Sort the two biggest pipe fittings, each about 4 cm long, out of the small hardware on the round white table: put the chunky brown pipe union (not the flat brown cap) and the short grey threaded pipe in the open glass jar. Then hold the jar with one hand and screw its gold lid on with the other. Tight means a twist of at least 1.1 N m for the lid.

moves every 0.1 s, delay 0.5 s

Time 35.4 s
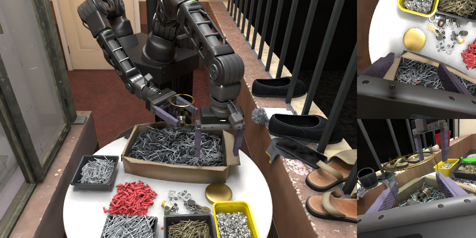C534 R509633448572512432431500427089e416567539 L529639404500600503400500496100e498543478

hold
L500499502499500500500
hold
hold
L500505501
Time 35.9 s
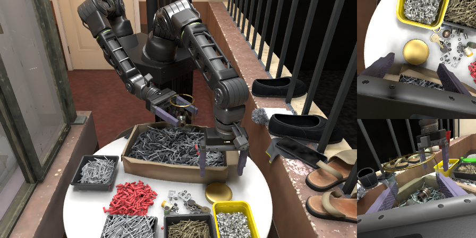C534 R509633448572512432431500427089e416567539 L532650398500600501400500496100e501556473

L500513502
L500524502
L500531502
L500532501e500523494
L500527501e500521495
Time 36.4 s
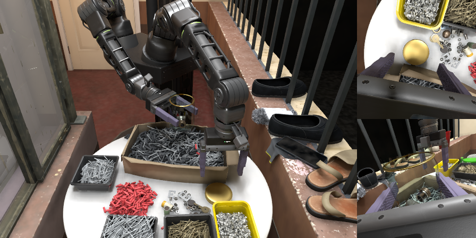C534 R509633448572512432431500427089e416567539 L532650398500600500400500496100e501555473

L500521502e502516497
L500515502e501514497
L499511501e500512498
L499509501e503509499
L501505501e501508499
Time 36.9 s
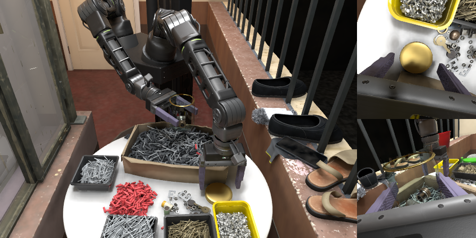C534 R509633448572512432431500427089e416567539 L532665398500600500400500496100e501563471

Le501504500
hold
L500498502500500500472
hold
hold
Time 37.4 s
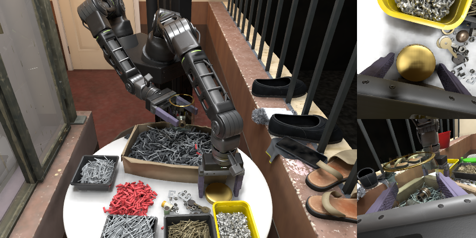C534 R509633448572512432431500427089e416567539 L532673398500600500400500496100e502569470

L500498501
hold
hold
hold
hold
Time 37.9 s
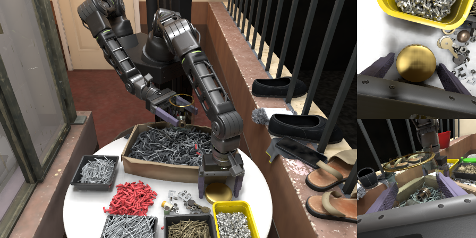C534 R509633448572512432431500427089e416567539 L532674399500600500400500496100e502570469

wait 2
L499491497
L499482492
L499472490500497500500
L498466490500493500500
L498465494500488500500
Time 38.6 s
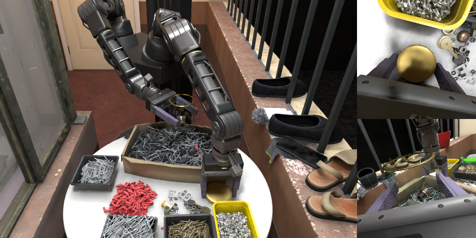C534 R509633448572512432431500427089e416567539 L532674398500600500400500496085e502570469

L499467499500484500500
L500468502500482500500
L499469505500482500500
L497470508500482500500
L496471511500482500500
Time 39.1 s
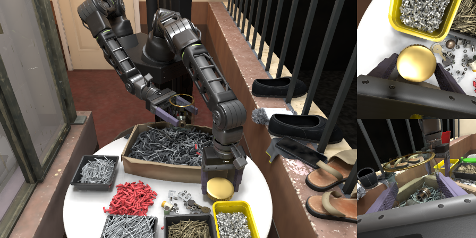C534 R509633448572512432431500427089e416567539 L532661393500600500401500488085e503569470

L495473514500482500500
L494474516500482500500
L493475518500481500500
L492475520501481500500
L492475520501482500500
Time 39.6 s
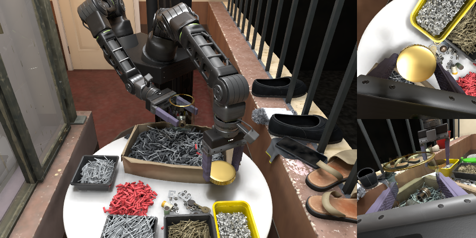C534 R509633448572512432431500427089e416567539 L531644395500600500411500455085e501559472

L492475519500482500500e489479513
L492475520500482501500
L492475520501482501500
L493476520501482500500
L492477520501482500500
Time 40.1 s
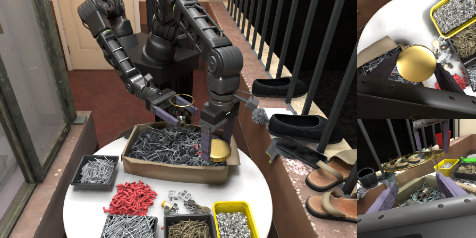C534 R509633448572512432431500427089e416567539 L527630404500600500433500426085e495541478

L492479522500482500500
L492482523500482500500
L492485524501482500500
L492487525501482500500
L492490526500482500500
